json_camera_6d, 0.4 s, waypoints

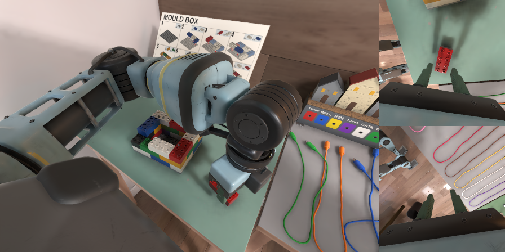R 468 253 52, 1 73 68, 87 -34 35, 41. L 90 136 345, -1 73 69, 80 -40 44, 45. Base. Head 38 43. Camera 375, 0 -73 -69
{"right": {"position": [0.468, 0.253, 0.052], "rotation": [-0.489, -0.590, 0.643, 0.872, -0.336, 0.355], "gripper": 0.041}, "left": {"position": [0.090, 0.136, 0.345], "rotation": [-0.598, -0.557, 0.577, 0.802, -0.405, 0.440], "gripper": 0.045}, "base": [0.000, 0.000, 0.000], "head": [0.655, 0.757]}

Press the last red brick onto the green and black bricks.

{"right": {"position": [0.468, 0.253, 0.052], "rotation": [-0.489, -0.590, 0.643, 0.872, -0.336, 0.355], "gripper": 0.041}, "left": {"position": [0.088, 0.154, 0.362], "rotation": [-0.594, -0.559, 0.579, 0.805, -0.402, 0.437], "gripper": 0.045}, "base": [0.000, 0.000, 0.000], "head": [0.654, 0.757]}
